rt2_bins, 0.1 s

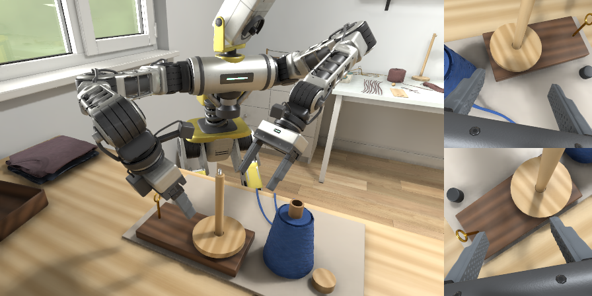R 524 -286 146, -17 37 -91, 91 42 0, 79. L 496 -95 152, 21 -62 -76, -95 -31 -1, 81. Base. Camera 974 -346 495, -84 29 -46, 32 95 2

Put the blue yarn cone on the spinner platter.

0 111 129 132 122 125 134 93 130 137 136 120 126 126 83 128 128 128
